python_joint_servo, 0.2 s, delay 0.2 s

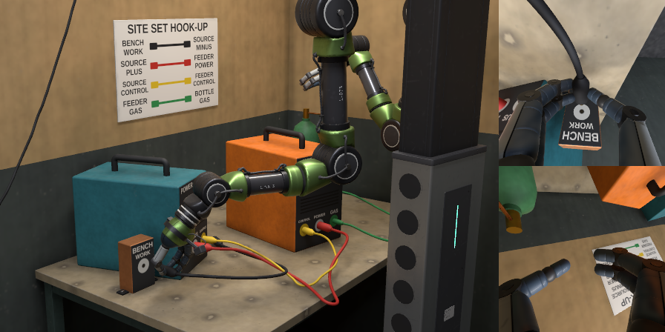R joints 8 7 138 -2 -90 -104, 564 -208 436, 62 52 -59, -49 84 22, 31, tips 0 -24 129, 12 24 130, -12 24 130. L joints 72 -12 103 1 -46 -148, 255 581 79, 39 2 -92, -10 99 -2, 16, tips 0 16 143, 12 -19 146, -12 -16 145. Torso joints 754. Base. Camera -1019 1446 712, 73 -65 -24, -66 -75 0
right.servo_j([0.142, 0.115, 2.400, -0.031, -1.579, -1.815])
right.gripper.move(0.031)
right.move_thumb(0.000, -0.024, 0.129)
right.move_index(0.012, 0.024, 0.130)
right.move_middle(-0.012, 0.024, 0.130)
left.servo_j([1.252, -0.214, 1.791, 0.023, -0.807, -2.577])
left.gripper.move(0.016)
left.move_thumb(0.000, 0.016, 0.143)
left.move_index(0.012, -0.019, 0.146)
left.move_middle(-0.012, -0.016, 0.145)
torso.move(0.754)
base.move(0.000, 0.000, 0.000)

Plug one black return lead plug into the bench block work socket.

right.move_index(0.012, 0.023, 0.130)
left.servo_j([1.233, -0.198, 1.750, 0.018, -0.755, -2.555])
left.gripper.move(0.002)
left.move_thumb(0.000, -0.007, 0.132)
left.move_index(0.012, 0.005, 0.134)
left.move_middle(-0.012, 0.004, 0.137)
